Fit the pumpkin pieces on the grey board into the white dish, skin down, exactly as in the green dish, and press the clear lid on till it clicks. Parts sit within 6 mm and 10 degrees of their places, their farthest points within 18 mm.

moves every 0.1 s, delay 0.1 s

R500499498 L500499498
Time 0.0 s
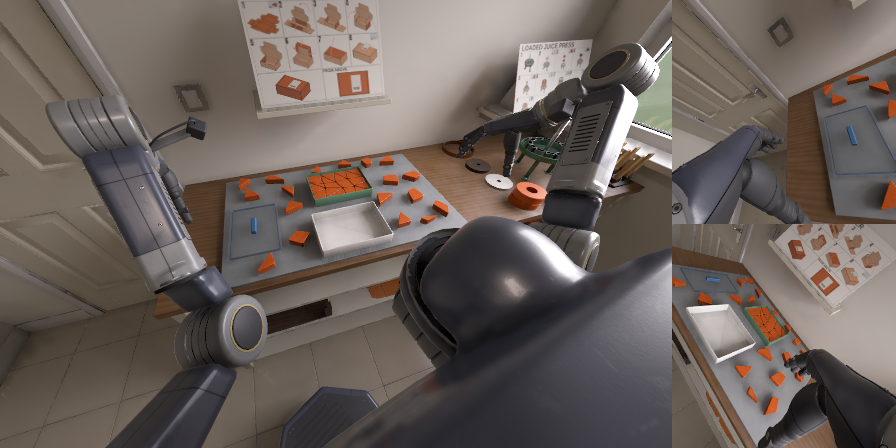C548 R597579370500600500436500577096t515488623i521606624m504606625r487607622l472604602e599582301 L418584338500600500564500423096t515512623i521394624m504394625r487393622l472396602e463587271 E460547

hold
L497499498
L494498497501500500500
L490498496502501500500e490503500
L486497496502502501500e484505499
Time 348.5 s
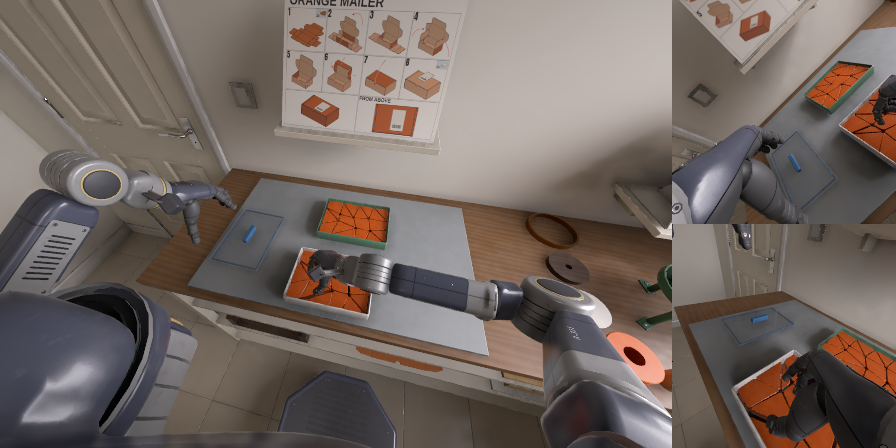C551 R488645316457589487471500596035t515513625i515580625m507544574r490540566l479539559e595599278 L432603334500600500460500408096t515512623i521394624m504394625r487395622l472397603e383584250 E513550

Lr500499500
hold
Lt500496501i500501500m500502500r500502500l500501501
R506498500500501500500 L501501500500502500500t500484502i500510501m500510500r500511500l500508504
R514495501500502499500 L500504502500505500500t500483502i500513501m500512500r500512500l500508504e500500502
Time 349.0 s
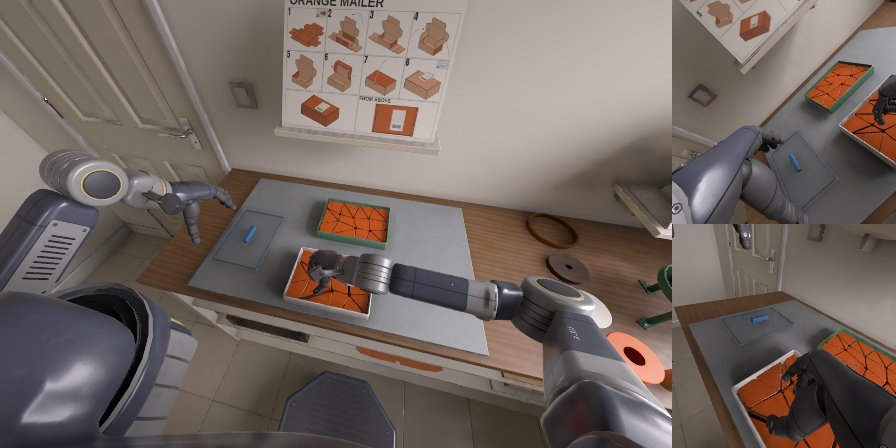C551 R489645317457589487472500596035t515513625i515580625m507544574r490540566l479539559e595599277 L432603334500600500459500409095t515507624i521398625m504397625r487397622l472399604e383584250 E513550

R527491502501503498500 L500510506500509500500t500486500i500513500m500512500r500512500l500507503e501503504
R540487502501504496500 L500514510500513500500t500489500i500512500m500512500r500512500l500506503
R549485502501506495500e532481483 L500517513501516500500t500489500i500512500m500512500r500512500l500511503
R552484501501506495500e534478480 L499519513501517500500t500492500i500513500m500512500r500512500l500517502
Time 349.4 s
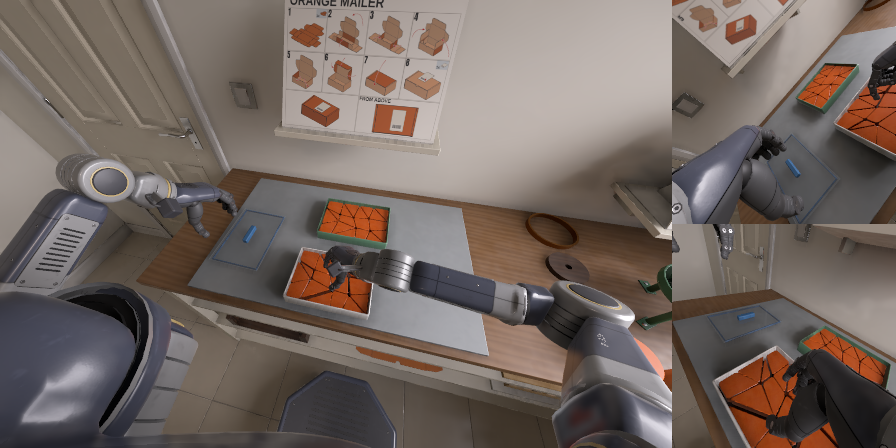C551 R505640318461592491478500598035t515513625i515580625m507544574r490540566l479539559e606594271 L431609339500600500443500418060t515490625i521415625m504414625r487414621l472409608e384587253 E513550

R553483501501506495500e533477477 L498519513500517500500t500495500i500505500m500511500r500511500
R553482501501506495500e531476474 L498519514500518500500t500497500i500505500m500505500r500505500l500504500
R553482501500506495500e528474472 L498519514501518500500t500497500m500504500r500504500l500501500
R553483500500506494500e525473471 L499519513501517500500t500497500
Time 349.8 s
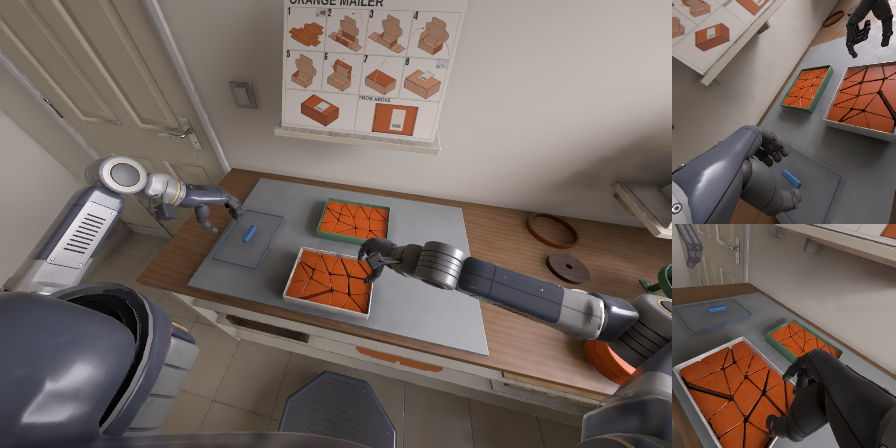C551 R528632319467594496487500599035t515513625i515580625m507544574r490540566l479539559e620583259 L430618345501600500423500436046t515484625i521423625m504423625r487423622l472421609e386590261 E513550

R552483498501505494500e523472468 L499519513500517500500r500501500
R552483496501505495500e520472465 L498519514500518501500t501500500
R552483493500505495500 L498519514501518501500t500499500
R552483490500504494500 L498519514501518500500
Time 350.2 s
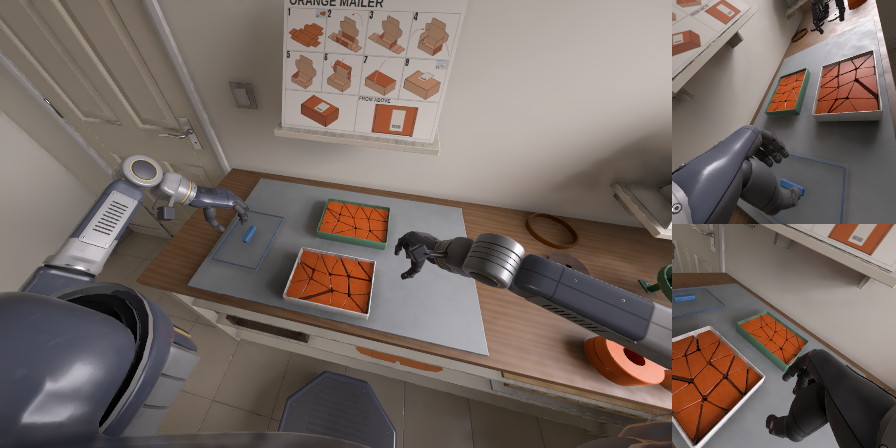C551 R551625317475597499495500600035t515513625i515580625m507544574r490540566l479539559e629572243 L429627352500600500409500459043t515482625i521424625m504425625r487424622l472422609e389591271 E513550

R551482487500504494500 L498519513500518500500
R550482485500504494500e507472456 L498519514500517500500
R549483482500503495500e502472453 L498519514501517501500
R548483480500502495500 L498518514501518501500
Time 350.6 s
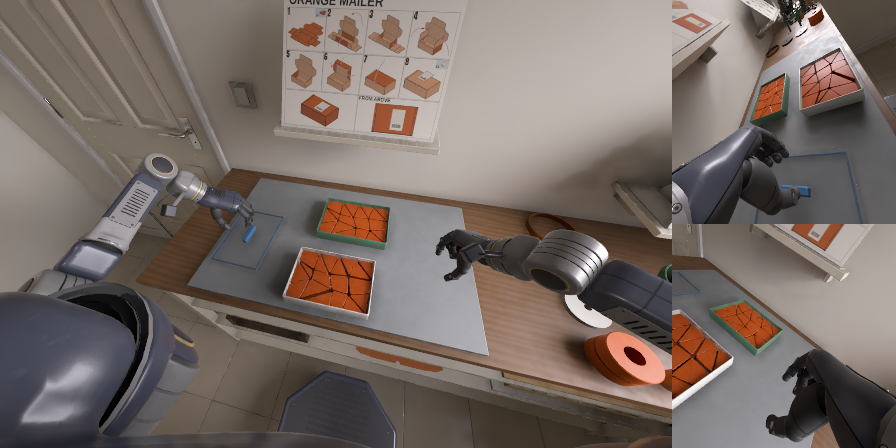C551 R571618312482598500501500600035t515513625i515580625m507544574r490540566l479539559e631563228 L428634358501600500402501481042t515482625i521424625m504425625r487424622l472422609e392591280 E513550

R547483477500502495500 L498518514500518500500
R547483476500502494500 L498519514500517500500
R547483476499502494500e488487457 L498519514501517500500
R547483476499502495500e486490459 L497518513501517501500
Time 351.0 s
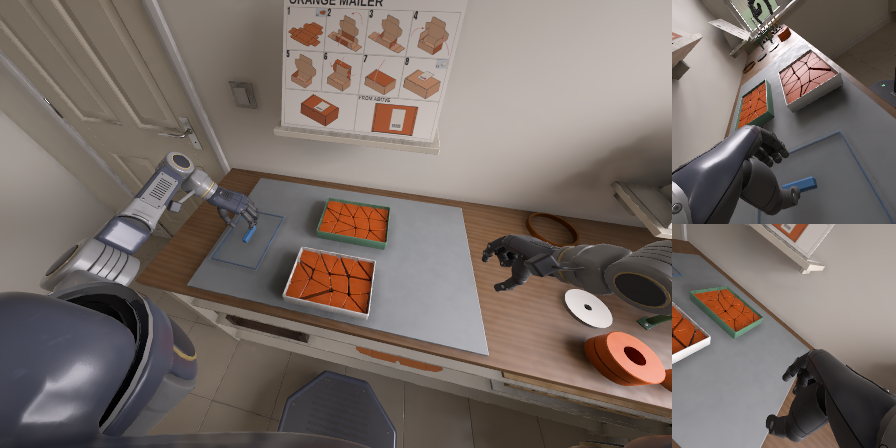C551 R594610301491600500504500600035t515513625i515580625m507544574r490540566l479539559e627554201 L427644365501600500401501511042t515482625i521424625m504425625r487424622l472422609e402588296 E513550

R546484476500502495500e484493463 L498514510500513501500
R543485475500501495500 L499509506500508500500
R533488479499500496500 L499504503501504500500
R521492485499500497500
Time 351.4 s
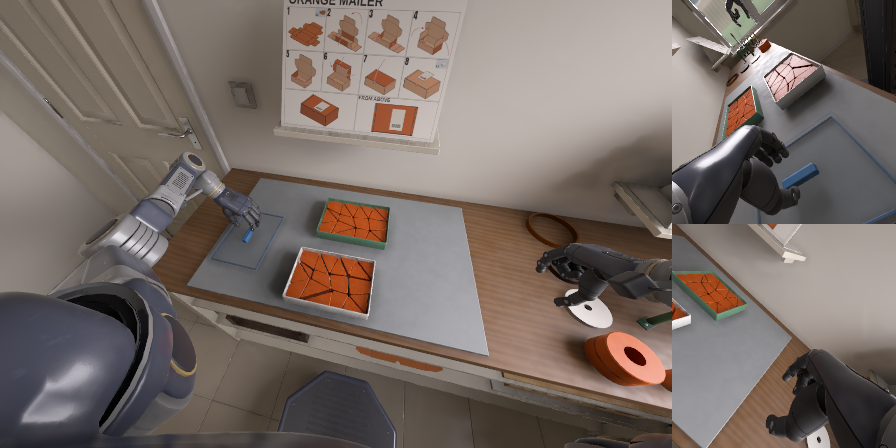C551 R611604292498600500506500600035t515513625i515580625m507544574r490540566l479539559e621552189 L427649368501600500403501525042t515482625i521424625m504425625r487424622l472422609e408586304 E513550

R511496491 L499500499
R504498497
hold
hold
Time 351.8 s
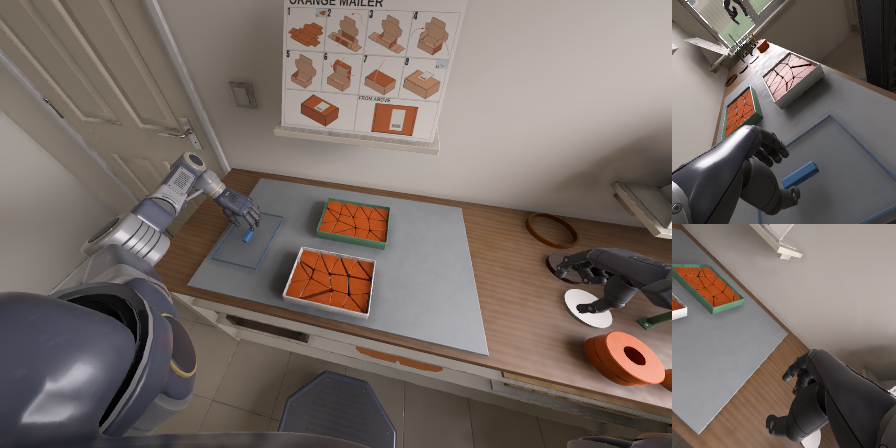C551 R615603289499600500506500600035t515513625i515580625m507544574r490540566l479539559e619553185 L427649369500600500403500525042t515482625i521424625m504425625r487424622l472422609e409586305 E513550

hold
L500499499500501500500
hold
L500499499500500500500
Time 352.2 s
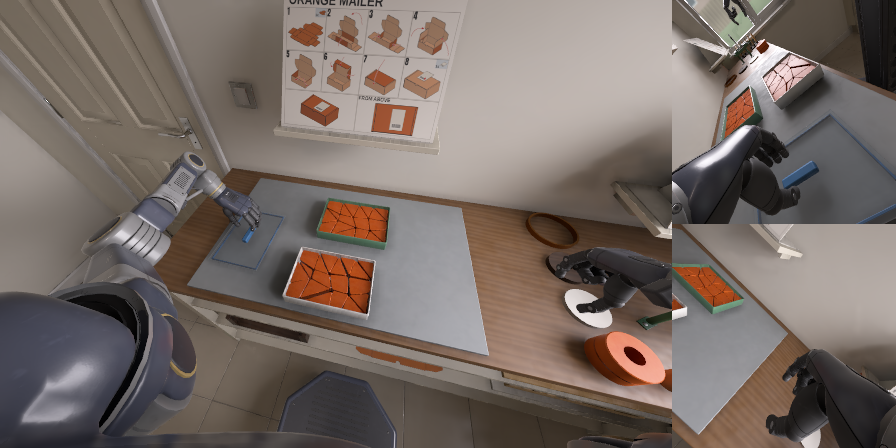C551 R615603289499600500506500600035t515513625i515580625m507544574r490540566l479539559e619553185 L427649369500600500404500526042t515482625i521424625m504425625r487424622l472422609e409586305 E513550

Lt500498500i500502500m500502500r500502500l500501500
L500504499t500495500i500505500m500505500r500505500l500505500
L500511499t500495500m500505500
L500517499t500495500i500505500m500505500r500505500l501505500
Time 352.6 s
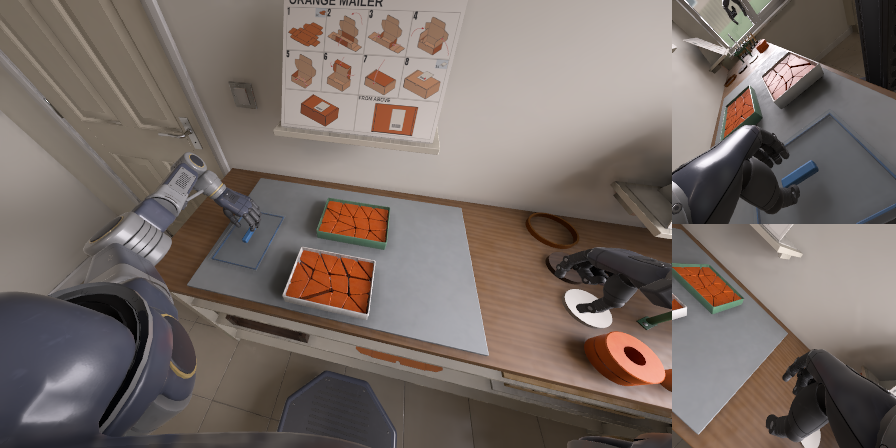C551 R615603289499600500506500600035t515513625i515580625m507544574r490540566l479539559e619553185 L427651369500600500403500526035t515478625i521428625m504429625r487428622l472426609e410587306 E513550

L500520499500501500500t500495500i500505500m500505500r500505500l501505500
L500517499t500495500i500505500m500505500r500505500l500505500
L500511499t500495500i500505500m500505500r500505500l500505500
L500505499t500495500i500505500m500505500r500505500l500505500
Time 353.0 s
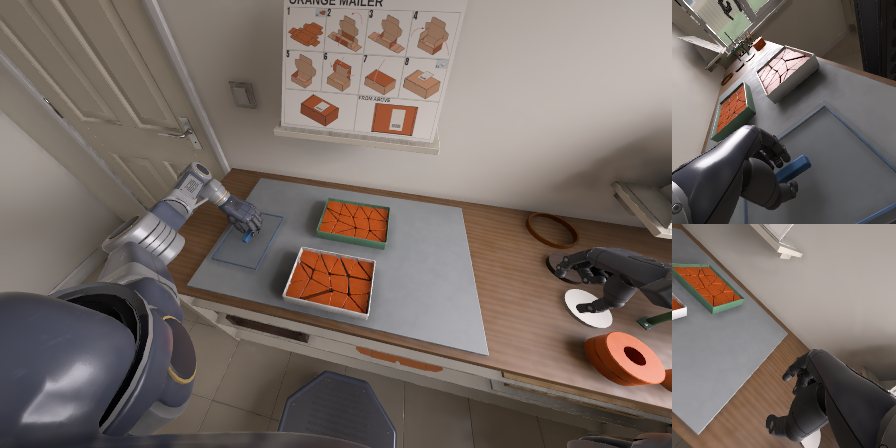C551 R615603289499600500506501600035t515513625i515580625m507544574r490540566l479539559e619553185 L427659369500600500404500527023t515472625i521434625m504435625r487434622l472432609e415589308 E513550

Lt500495500i500505500m500505500r500505500l500505500
Lt500495500i500505500m500505500r500505500l500505500
Lt500494500i500506500m500500499r500505500l500505500
Lt500497499i500502499m500501499r500506500l500506500
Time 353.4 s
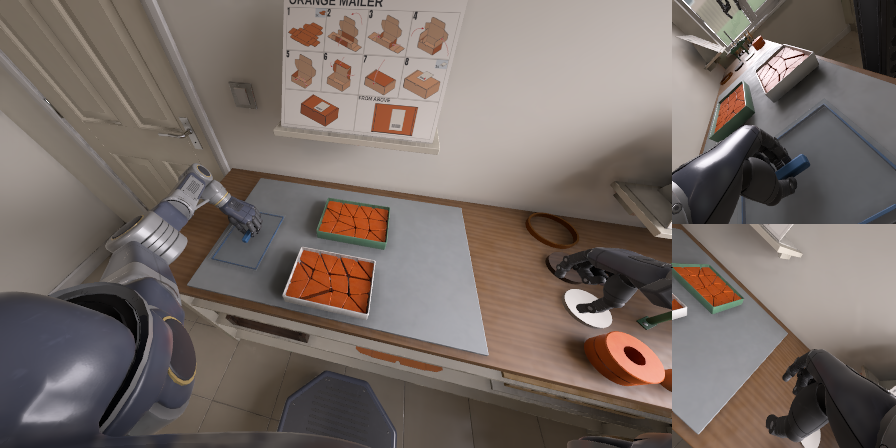C551 R615603289499600500506500600035t515513625i515580625m507544574r490540566l479539559e619553185 L427659369500600500404500527016t515469625i521439626m504439626r487439622l472438609e415589308 E513550

Lt501487496i500505498m500503499r500502499
Lt502477491i500510496m500506498r501504499
Lt503473489i500512495m500507497r501504498
Li499513495
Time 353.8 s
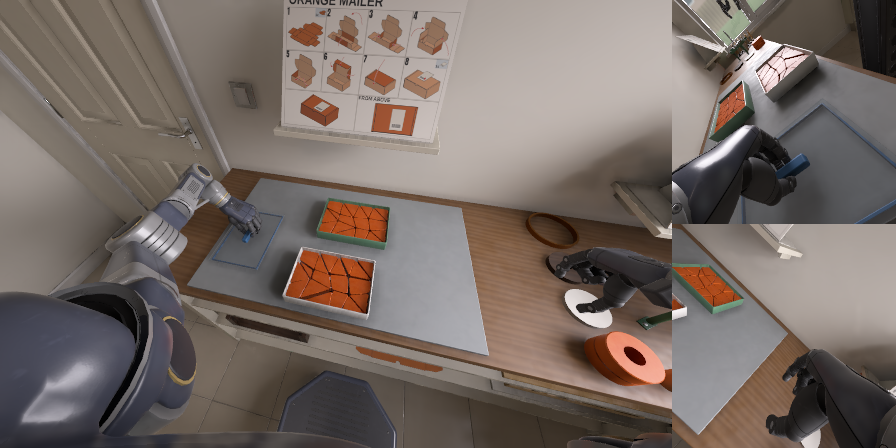C551 R615603289499600500506501600035t515513625i515580625m507544574r490540566l479539559e619553185 L427659369500600500404500527013t516467624i521439625m504439625r487440622l472442609e415589308 E513550

Lt502475490i499514495m500507497
hold
hold
L500497499
L500494499
